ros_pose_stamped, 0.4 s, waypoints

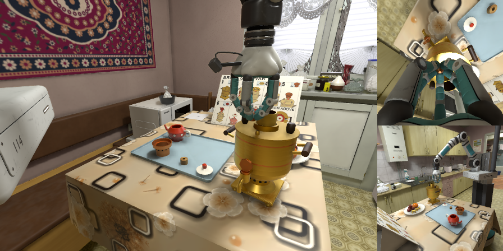R 584 -15 1010, 4 2 -100, 93 37 5, 11, tips 0 -14 146, 13 -4 146, 8 11 146, -8 11 146, -14 -4 146. Base. Camera 249 -301 1135, 45 82 -35, 87 -49 -3
pose: {position: {x: 0.5843, y: -0.0153, z: 1.0095}, orientation: {x: 0.561, y: 0.827, z: 0.020, w: 0.011}}
gripper: {position: 0.0113}
thumb: {thumb_x: 0.0000, thumb_y: -0.0139, thumb_z: 0.1457}
index: {index_x: 0.0126, index_y: -0.0042, index_z: 0.1456}
middle: {middle_x: 0.0077, middle_y: 0.0107, middle_z: 0.1461}
ring: {ring_x: -0.0082, ring_y: 0.0111, ring_z: 0.1459}
little: {little_x: -0.0137, little_y: -0.0040, little_z: 0.1462}
base: {forward: 0.0000, left: 0.0000, turn_left: 0.000}

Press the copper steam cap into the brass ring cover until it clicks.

pose: {position: {x: 0.5961, y: -0.0272, z: 0.9952}, orientation: {x: 0.571, y: 0.821, z: 0.021, w: 0.015}}
gripper: {position: 0.0000}
thumb: {thumb_x: 0.0000, thumb_y: 0.0052, thumb_z: 0.1336}
index: {index_x: -0.0130, index_y: 0.0045, index_z: 0.1257}
middle: {middle_x: -0.0092, middle_y: -0.0131, middle_z: 0.1253}
ring: {ring_x: 0.0087, ring_y: -0.0118, ring_z: 0.1251}
little: {little_x: 0.0152, little_y: 0.0033, little_z: 0.1251}
base: {forward: 0.0002, left: 0.0000, turn_left: 0.000}
